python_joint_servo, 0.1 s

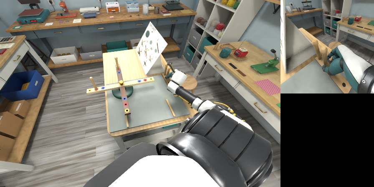R joints -8 49 82 5 -42 115, 445 -622 53, 61 7 -79, 11 -99 0, 11, tips 15 29 124, 15 67 125, 7 43 73, -10 40 66, -21 39 59. Torso joints 452. Base. Head -37 52. Camera 50 -52 668, 49 -37 -79, -60 -80 0
arm.servo_j([-0.134, 0.853, 1.429, 0.086, -0.739, 2.008])
arm.gripper.move(0.011)
arm.move_thumb(0.015, 0.029, 0.124)
arm.move_index(0.015, 0.067, 0.125)
arm.move_middle(0.007, 0.043, 0.073)
arm.move_ring(-0.010, 0.040, 0.066)
arm.move_little(-0.021, 0.039, 0.059)
torso.move(0.452)
base.move(0.000, 0.000, 0.000)
head.move(-0.649, 0.900)

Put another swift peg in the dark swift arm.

arm.gripper.move(0.006)
arm.move_thumb(0.014, 0.033, 0.124)
arm.move_index(0.015, 0.063, 0.125)
arm.move_middle(0.007, 0.044, 0.073)
